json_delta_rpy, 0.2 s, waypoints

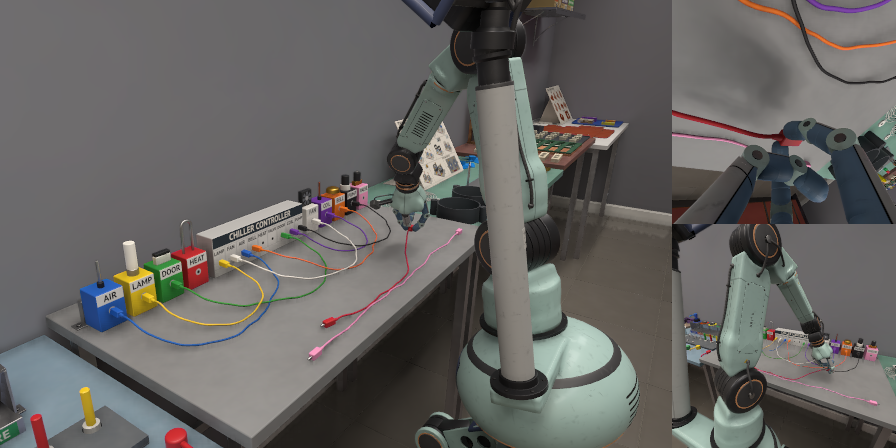R 301 -237 881, 10 -42 -90, 21 -88 43, 18, tips 0 28 101, 11 2 143, -12 2 144. Base. Camera -253 933 1354, 53 -77 -34, -82 -57 1

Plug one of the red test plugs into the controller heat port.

{"arm": {"position": {"x": 27.1, "y": 37.7, "z": 8.7}, "rotation": {"roll": -0.4, "pitch": -0.4, "yaw": 9.6}, "grip": 0.10, "thumb": {"thumb_x": 0.0, "thumb_y": 0.1, "thumb_z": -0.1}, "index": {"index_x": -20.6, "index_y": -1.3, "index_z": -11.6}, "middle": {"middle_x": 20.7, "middle_y": -2.1, "middle_z": -11.7}}, "base": {"forward": -0.1, "left": 0.0, "turn_left": 0.0}}
